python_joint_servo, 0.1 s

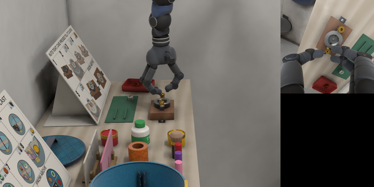R joints 118 50 -125 109 -72 12 114, 725 -362 870, 0 0 -100, 85 52 0, 19, tips 0 -22 158, 15 20 160, -15 20 160. Torso joints 585. Base. Camera 496 1182 1459, 19 -92 -36, -98 -18 -5
arm.servo_j([2.055, 0.864, -2.184, 1.897, -1.259, 0.213, 1.991])
arm.gripper.move(0.019)
arm.move_thumb(0.000, -0.022, 0.158)
arm.move_index(0.015, 0.020, 0.160)
arm.move_middle(-0.015, 0.020, 0.160)
torso.move(0.585)
base.move(0.000, 0.000, 0.000)

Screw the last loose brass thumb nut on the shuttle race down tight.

arm.servo_j([2.077, 0.852, -2.224, 1.898, -1.230, 0.221, 1.578])
arm.move_index(0.015, 0.021, 0.160)
